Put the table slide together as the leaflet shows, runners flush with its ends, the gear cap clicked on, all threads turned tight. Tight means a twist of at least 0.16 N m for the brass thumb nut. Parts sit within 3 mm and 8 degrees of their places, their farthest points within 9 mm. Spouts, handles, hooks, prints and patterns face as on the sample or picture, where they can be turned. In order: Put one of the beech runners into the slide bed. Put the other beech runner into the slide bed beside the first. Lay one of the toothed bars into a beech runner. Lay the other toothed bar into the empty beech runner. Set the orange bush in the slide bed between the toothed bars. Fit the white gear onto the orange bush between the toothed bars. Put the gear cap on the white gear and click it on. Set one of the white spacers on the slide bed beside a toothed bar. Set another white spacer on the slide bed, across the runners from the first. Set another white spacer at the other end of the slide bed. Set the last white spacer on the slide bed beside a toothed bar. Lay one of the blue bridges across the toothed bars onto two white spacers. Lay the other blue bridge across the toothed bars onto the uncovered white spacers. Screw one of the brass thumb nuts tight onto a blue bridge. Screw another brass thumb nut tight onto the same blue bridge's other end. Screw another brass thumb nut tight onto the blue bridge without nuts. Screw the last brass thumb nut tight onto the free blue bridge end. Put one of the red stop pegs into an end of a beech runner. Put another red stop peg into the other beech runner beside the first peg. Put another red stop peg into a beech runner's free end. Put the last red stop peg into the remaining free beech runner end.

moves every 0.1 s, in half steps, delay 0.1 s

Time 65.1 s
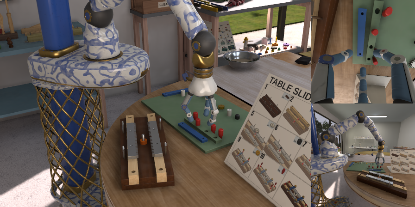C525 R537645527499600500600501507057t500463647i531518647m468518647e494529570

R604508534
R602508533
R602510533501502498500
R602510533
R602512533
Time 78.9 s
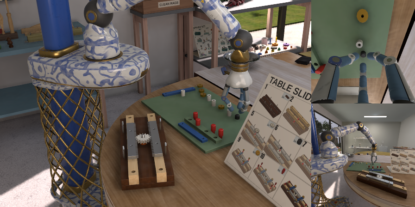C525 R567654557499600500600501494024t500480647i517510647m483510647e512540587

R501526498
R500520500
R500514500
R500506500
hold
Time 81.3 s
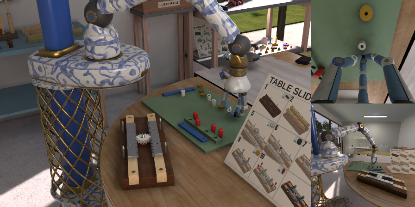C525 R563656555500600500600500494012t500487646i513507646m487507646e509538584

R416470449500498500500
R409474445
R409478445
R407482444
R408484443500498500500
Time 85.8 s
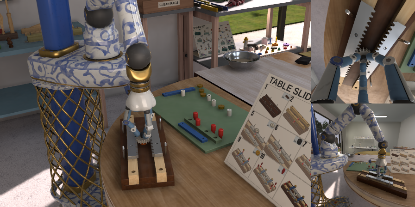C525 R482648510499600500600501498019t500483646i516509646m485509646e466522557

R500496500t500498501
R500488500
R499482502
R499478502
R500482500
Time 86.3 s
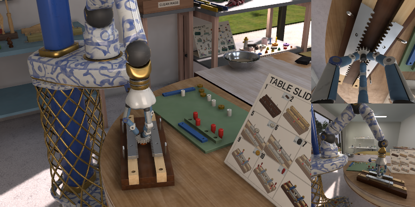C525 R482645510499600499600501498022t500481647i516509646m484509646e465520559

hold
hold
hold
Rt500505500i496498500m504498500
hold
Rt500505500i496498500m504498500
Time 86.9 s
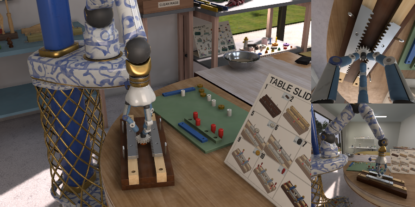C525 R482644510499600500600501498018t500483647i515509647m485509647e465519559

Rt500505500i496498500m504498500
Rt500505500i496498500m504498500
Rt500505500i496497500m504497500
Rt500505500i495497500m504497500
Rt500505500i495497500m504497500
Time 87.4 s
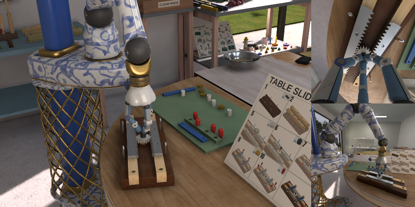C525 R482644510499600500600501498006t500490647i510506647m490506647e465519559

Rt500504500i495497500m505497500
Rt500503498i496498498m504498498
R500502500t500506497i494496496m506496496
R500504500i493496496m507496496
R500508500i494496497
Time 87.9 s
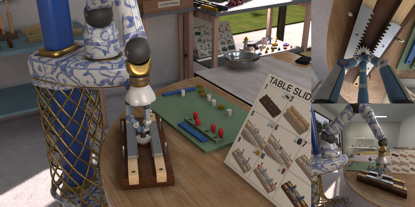C525 R482644510499600500600501498000t500493647i507504647m493504647e465519559

R500510500
R500516500m506497497
R498520499m506497497
R497522501t500508496i491495495m509495495
R497526501
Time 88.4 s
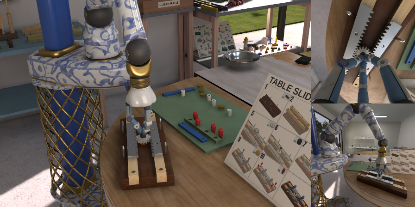C525 R482645510499600499600501498000t500493647i507504647m493504647e465520558

R497530501
R497536501
R501502498500500500500
R499502497502500501500
hold
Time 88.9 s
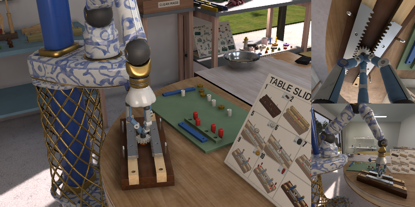C525 R482645509500600499600500498000t500494647i507504647m494504647e465520558

R497504501
hold
hold
R504498506t500507497
R515492514t500502498i496497497m504497497
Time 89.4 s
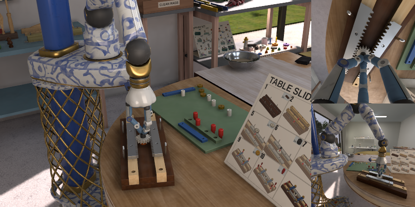C525 R482645510499600499600501498000t500494647i506504647m494504647e465520558

R539488529t500493499i504502499m496502499
R563490545500502500500t500487500i510505500m490505500
R580496558t500488500i510506500m490506500
R590500565
R594502567i504502500
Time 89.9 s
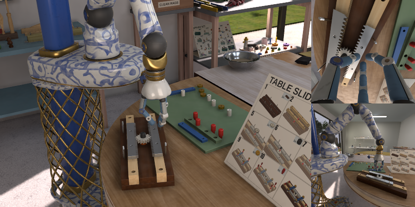C525 R499643522499600499600501497021t500481647i516509646m484509646e474517566

R594504567503502499500
R593506569
R594508567500502500500
R594508567
R594506567501502498500
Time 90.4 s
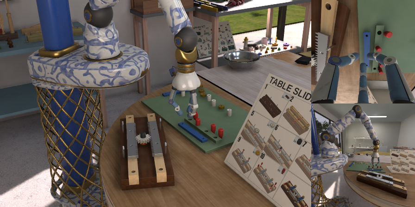C525 R522645537499600500600501496024t500480647i517510646m483510647e486518573

R594506567
R594508567
R592510566500502500500
R592514566
R584516560
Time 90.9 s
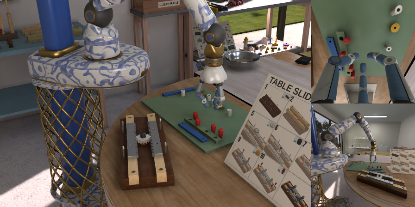C525 R549647556499600500600501494024t500480647i517510646m483510647e502526586

R572516552
R549516536501502498500
R529516522
R512510508
hold
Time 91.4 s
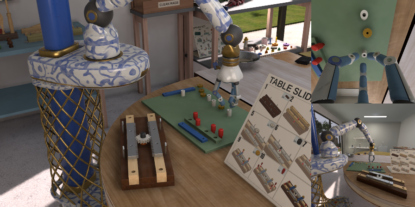C525 R560651564499600500600501493024t500480647i517510646m483510647e508532590

hold
hold
R500512496
R502524496
R502530496
R501526498
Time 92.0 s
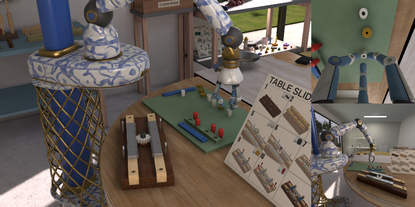C525 R561654564499600500600501494024t500480647i517510646m483510647e509534589

R500520500
R500512500
R500506500
hold
hold
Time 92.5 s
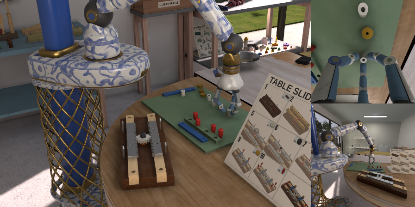C525 R561658564500600500600500494024t500480647i517510646m483510647e511537589

hold
Rt500505500i496498500m504497500
hold
Rt500505500i496498500m504497500
Rt500505500i496498500m505498500
Rt500505500i496497500m505498500
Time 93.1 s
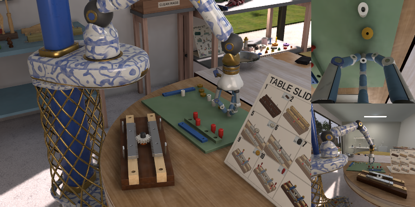C525 R561658564500600500600500494015t500485647i514508647m486508647e511537588

Rt500501499i498499499m502499499
Rt500504497i494496496m506496496
Rt500507496i490494494m510493494
Rt500508496i489494494m511493494
hold
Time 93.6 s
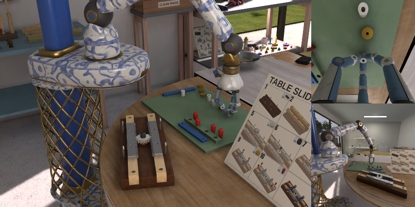C525 R561658564500600500600500494012t500487646i512507646m488507647e511537588

Rm511494494
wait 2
R495492497
R486482493
R467474481
R448470470500498500500
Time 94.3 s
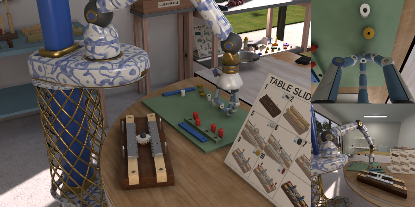C525 R560657563500600500600500493011t500487646i512506646m488507647e510535588

R428468460
R417468452500498500500
R412468449500498500500
R412470449
R410472448499498502500
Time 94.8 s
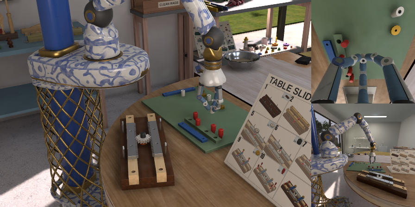C525 R539648552501600500600499495011t500487646i512506646m488507647e495522581

R408474447
R410474448499498502500i490496495
R410474448502498501500
R410476448502498501500
R412478447
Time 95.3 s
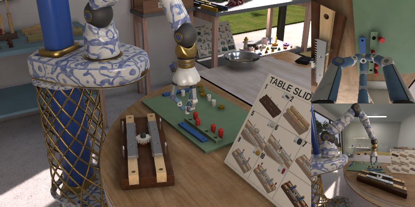C525 R517642540500600500600500497011t500487646i512507646m488507647e483515575

R420484453499498502500
R432490461
R451500473
R472506484
R488506492
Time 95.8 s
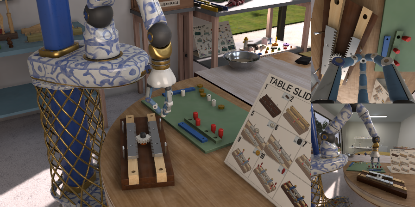C525 R497639529500600500600500498011t500487646i512507646m488507647e471512570

hold
hold
hold
hold
R500500504
R499502511
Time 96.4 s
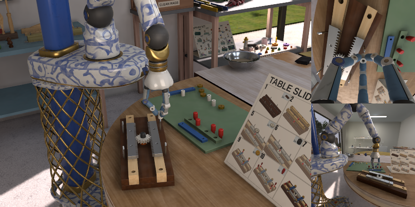C525 R497639528500600500600500498011t500487646i512507646m488507647e471512570

R498502513
R498502513m511493493
R498504508
R500508504
R500510500
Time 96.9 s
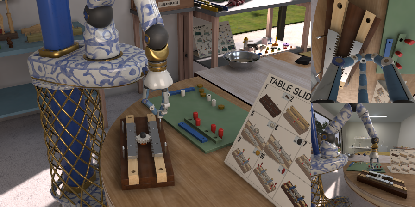C525 R496641531500600500600500498011t500487646i512507646m488506646e471512570

R500510500
R500510500
R500510500
R500510500
R500510500
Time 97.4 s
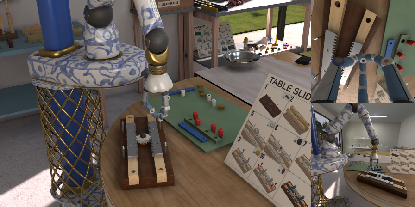C525 R496643531499600500600501498011t500487646i512507646m488506646e472513569

R500510500
R500510500
R500510500
R500510500
R500510500
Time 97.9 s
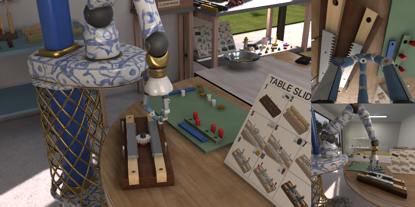C525 R496646531499600500600501498011t500487646i512507646m488506646e473515567

R500510500
R500510500
R500510500
hold
R500502500
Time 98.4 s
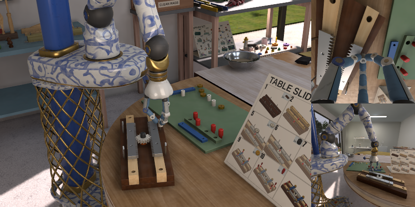C525 R496649531499600500600501498011t500487646i512507646m488506646e474517566

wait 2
Rt500507497i491496496m510494495
Rt500503499i496498498m505497498
Rt500499500i501500500m499500500
Rt500499500i501501500m499500500
Rt500498500i501501500m499501500
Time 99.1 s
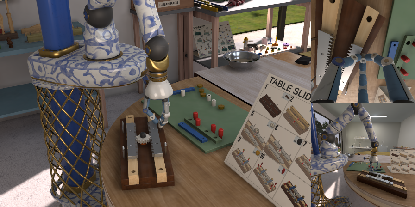C525 R496649531499600500600501498013t500486646i512507646m487507647e474517566

Rt500498500i502501500m499501500
Rt500497500i503502500m497502500
hold
Rt500497500
Ri501501500m499501500
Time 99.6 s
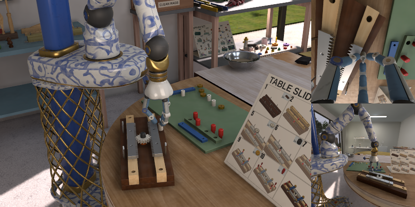C525 R496649531499600500600501498020t500482647i516509646m484508647e474517566

hold
Ri501500500
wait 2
R501488503
R505476507
R521464524500504500500e511476537
R539460542500508500500e521472551
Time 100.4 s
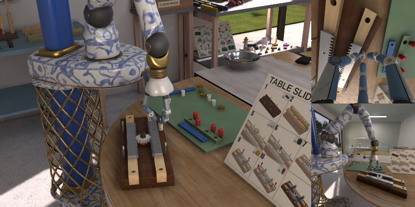C525 R497646532500600500600500497023t500481647i517510646m483509647e474515568

R559470561499510502500e529478555
R570482575500514500500e537486552
R576496581500516500500e544496551
R577504583500516500500
R577510583502514501500
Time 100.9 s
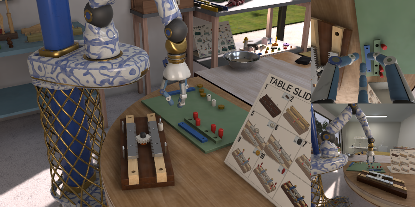C525 R514641549499600499599501486023t500481647i517510646m483509647e482510581

R575512582503514499500
R576516581501514498500
R576518581501516498500
R577518583501516498500
R573520581500514500500
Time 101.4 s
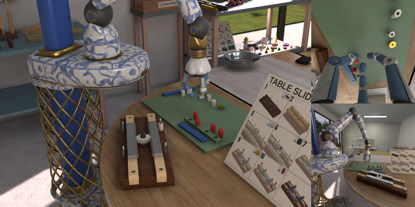C525 R536645572499600500596501471023t500481647i517510646m483509647e497515596

R567522572500512500500
R557522560501510498500
R539520542501508498500
R523518525
R508510511501502498500
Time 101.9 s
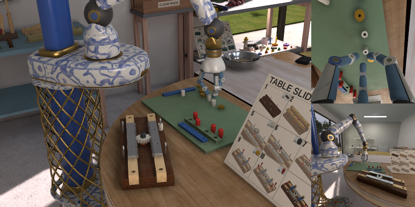C525 R549650586499600500593501464023t500481647i517510646m483509647e505521604

R501504503
hold
hold
R503512499
R504524502
